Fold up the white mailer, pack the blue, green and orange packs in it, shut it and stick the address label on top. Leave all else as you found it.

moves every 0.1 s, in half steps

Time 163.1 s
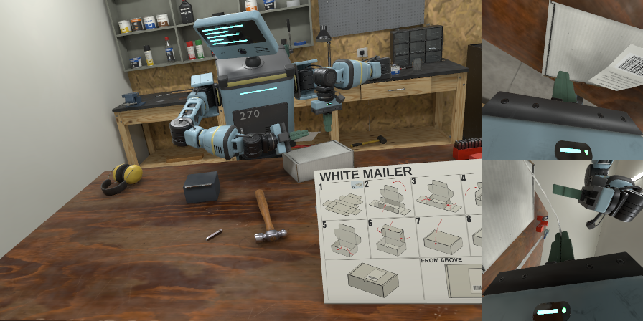C522 R547613584597500523490410541000e425601606 L570623608500600500403500477000e636576648

hold
hold
R508526494500498500500
R515552489
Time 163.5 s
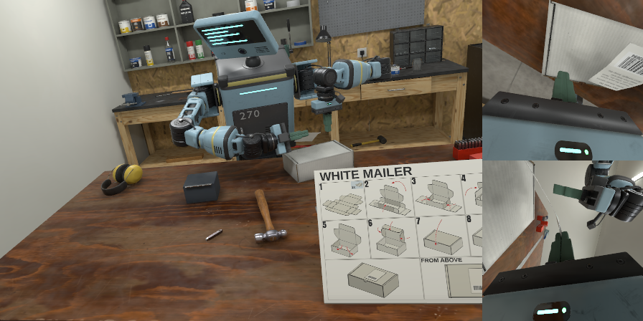C522 R547615584597500524490410541000e426602606 L570623608500600500403500477000e636576648

R511554491500498500500
R504538494 L496500495
R500534491 L468504477
R502536490e516512502 L438510455
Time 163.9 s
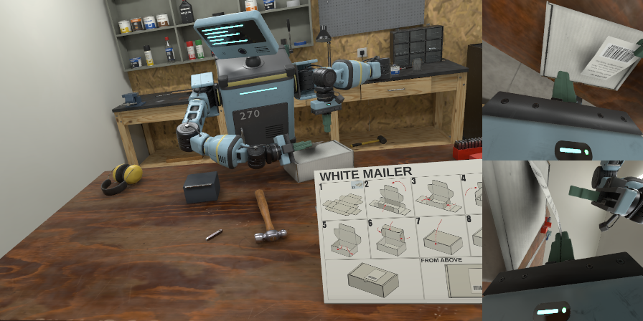C522 R549624582597500525489410541000e430608607 L569623607500600500403500477000e634576645

R501534488 L425514444
R501530488 L426520441e430498432
R501530493 L434542455e441506447
R503526497 L446558467e453522459
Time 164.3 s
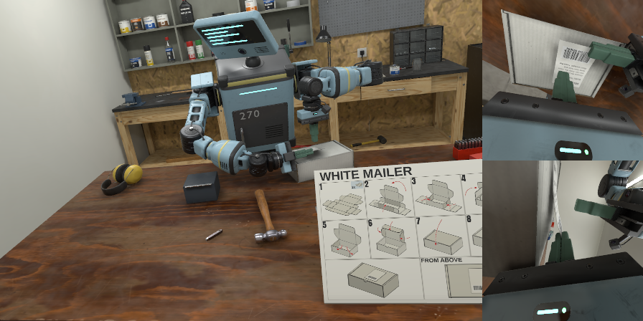C522 R549632580597500525489410541000e433611607 L552629595500600501403500477000e621577631

R501516497 L468554482
L490538491
L502524499
L503518501
